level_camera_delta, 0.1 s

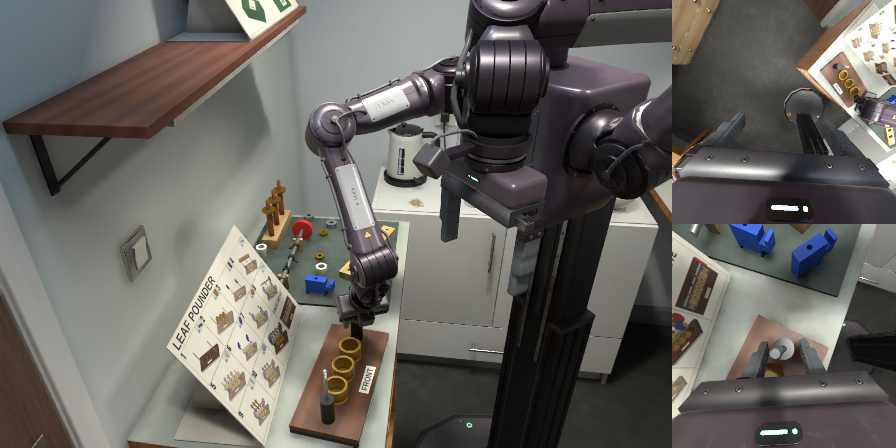R 17 849 947, -12 89 44, 97 1 25, 44. L 156 356 503, 0 100 0, -45 0 90, 110. Base. Camera 930, -2 52 85, 100 4 0

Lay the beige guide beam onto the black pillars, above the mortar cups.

R499468505499501500522 L500500500500500500500 B500500500
